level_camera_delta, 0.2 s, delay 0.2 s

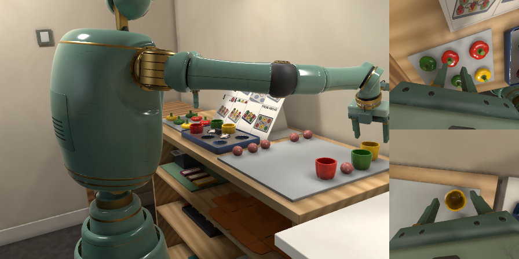R 532 356 1068, 26 93 27, 72 0 -69, 74. L -13 354 1674, -1 100 0, -7 0 -100, 31. Base. Camera 1244, -2 27 96, 100 6 0

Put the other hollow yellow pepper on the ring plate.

R496525497501500501500 L500500500 B500500500
